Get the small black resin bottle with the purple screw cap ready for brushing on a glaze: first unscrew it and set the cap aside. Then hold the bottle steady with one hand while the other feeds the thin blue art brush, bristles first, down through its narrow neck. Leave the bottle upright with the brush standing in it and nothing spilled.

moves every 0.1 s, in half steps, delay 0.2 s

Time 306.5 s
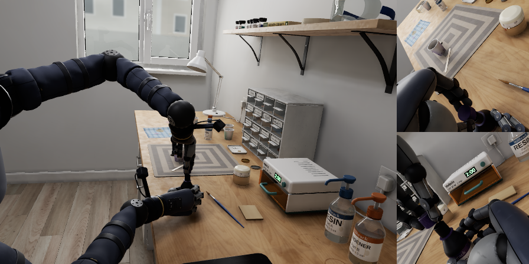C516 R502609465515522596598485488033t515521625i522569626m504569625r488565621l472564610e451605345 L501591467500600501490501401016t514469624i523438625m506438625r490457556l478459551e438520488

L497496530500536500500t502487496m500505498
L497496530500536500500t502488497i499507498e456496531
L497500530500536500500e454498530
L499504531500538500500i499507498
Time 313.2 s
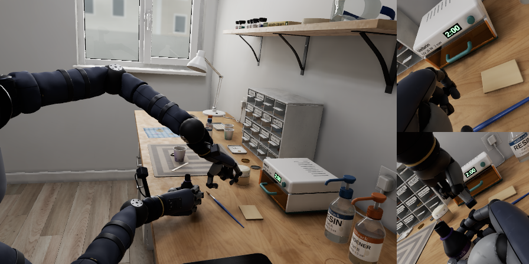C516 R502609465515522596598485488033t515521625i521570626m504569626r488565622l472564610e451605345 L530606465505600503411506455026t516482606i516425607m506457574r490460566l478461560e439531489

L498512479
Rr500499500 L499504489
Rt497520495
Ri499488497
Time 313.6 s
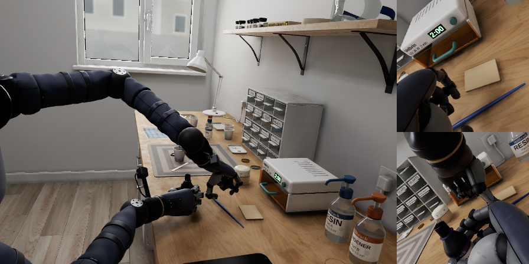C516 R502609465515522596598485488033t515521625i521570626m505569626r488565621l472564610e451605345 L530610457505600503411506455026t516482606i516425607m506457574r490460566l478461560e442533486

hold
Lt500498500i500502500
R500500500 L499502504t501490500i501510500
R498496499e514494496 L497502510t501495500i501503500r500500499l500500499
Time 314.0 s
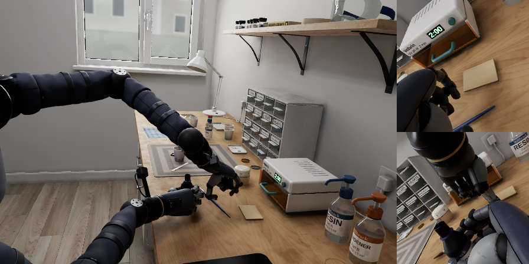C516 R502609465515522596598485488033t515521625i521570626m505569626r488566622l472564610e451605345 L530610456505600503411506455026t516482606i516425607m506457574r490460566l478461560e442533486

R492492500e516492494 L494504519t500502500i500501500
R483490501e512494495 L493504525t501496500i501505500
R472492502t501522495i499488497r500496499e510494495 L488504528t501494500i500505500l501500500
R466496501e510494495 L487504531t500497500i500505500r500500501
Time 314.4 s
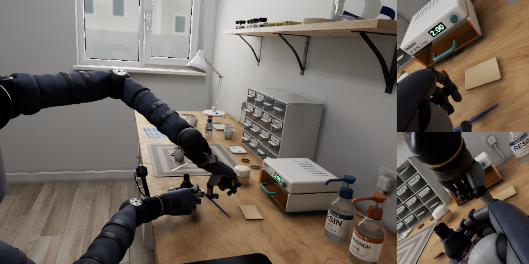C516 R501608465515522596598485488033t512521625i521569626m505570626r488567622l472564610e453604344 L529610459505600503411506455019t517477606i517429607m506457574r490460566l478461559e441533487

R466500501t503523495m500493498e507496496 L488506534t500498500
R472504502e505498497 L489508532
R483506501e506496500 L491516524
R494504500e509494498 L493524517t501494497i502508497m500500498r500500498l500500499
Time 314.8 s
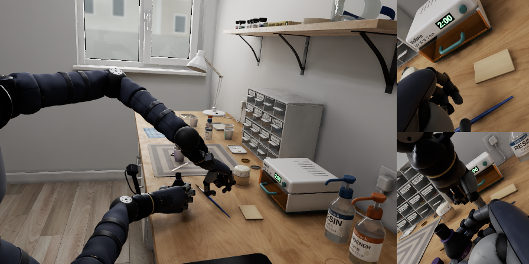C516 R494607465515522596598485488033t512521625i521569626m505570626r487566622l472564610e455603343 L527612465505600502411506455012t517472607i517435608m506457574r490460566l479461559e437533491

R498502499t503522495e507494498 L495532509t501500500i500501500m500499500r500500499l500500501
L499538504t500500501m500500501l500500501
R500502500 L500536500t500502501r500500501e508516494
L499530498e508512494
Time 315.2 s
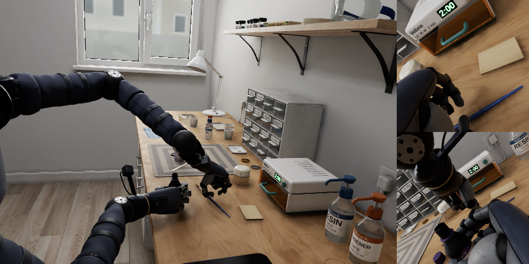C516 R492608465515522596598485488033t514521625i521569626m504570626r488566622l472564610e456602343 L525617470505600502411506455005t518468605i519440606m506456573r490460565l479461559e436536493

Rt501521495m500494498 L500518500i500499500e506506495
L500510500
hold
L500506500t500500501
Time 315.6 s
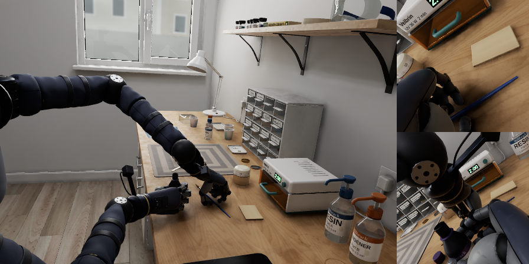C516 R492608465515522596598485488033t515521625i521569626m504569626r488565621l472564610e456602343 L525623470505600503411506455009t518470606i518436608m506457575r490460566l479461560e437539492

hold
hold
Lt500496501i500505500
hold
Li500505500
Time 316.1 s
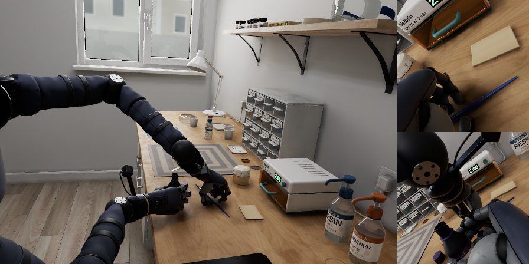C516 R492608465515522596598485488033t515521625i521569626m504569625r488565621l472564610e456602343 L525623469505600503411506455009t517470606i518436607m506457575r490460566l479461560e437539491

L499506502t500498500i500505500
Li500505500
Lt500498500i500505500
Lt500497501i500505500
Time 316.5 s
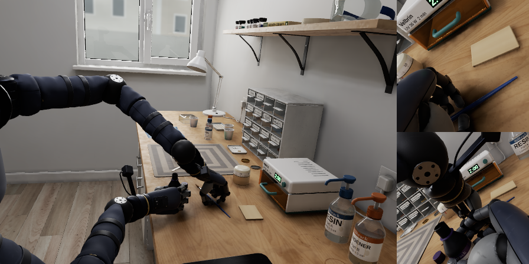C516 R492608465515522596598485488033t515521625i521569626m504569625r488565621l472564610e456602343 L525623469505600503411506455002t517466606i518442608m506457575r490460566l479461560e437539491

hold
Lt500501500i500501500l500500499
Lt501498498i501502498m500500497r500500498l500500498
Lr500500497l501500497
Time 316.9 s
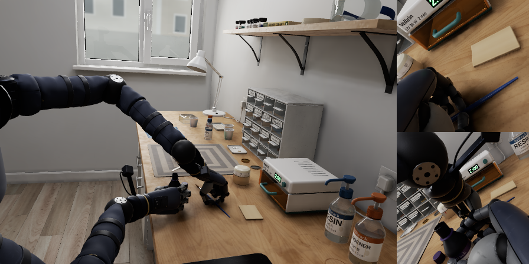C516 R492608465515522596598485488033t515521625i521569626m504569625r488565621l472564610e456602343 L525623470506600503411506455000t517464606i519446608m506457574r490460566l479461560e437539491

Lt500497499i500503499m500500497r500500497
Li500503499m500500497r500500497l501500497
Lm500500497r500500497
hold
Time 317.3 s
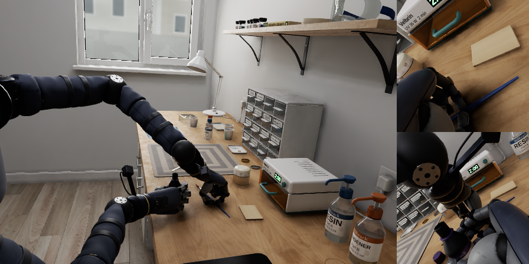C516 R492608465515522596598485488033t515521625i521569626m504569625r488565621l472564610e456602343 L525623470506600503411506455000t518464605i519447607m506457571r490460563l479461557e437539491

Lm500500497r500500497l500500498
L498500499
L498494499m500500497r500499498l500499498
L498482499
